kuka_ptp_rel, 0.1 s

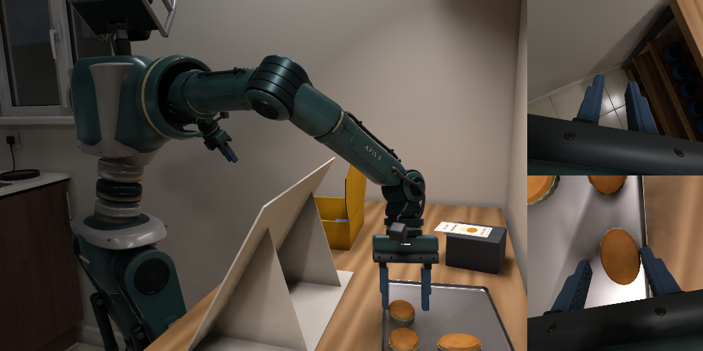R joints 51 98 -93 83 88 -59 130, 204 -671 32, -19 -16 -97, -62 78 -1, 58. L joints 44 52 -47 118 43 -79 43, 509 221 169, 57 -9 -82, -16 -99 0, 26. Torso joints 491. Base. Camera -491 -1094 431, 64 74 -20, 75 -66 -4

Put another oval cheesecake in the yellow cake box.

R: PTP_REL {A1 -0.24, A2 -0.70, A3 -0.25, A4 -0.93, A5 0.28, A6 0.50, A7 -0.27}
R: GRIP(57.8)
L: PTP_REL {A1 -0.03, A2 0.07, A3 0.03, A4 0.08, A5 0.01, A6 0.02, A7 0.03}
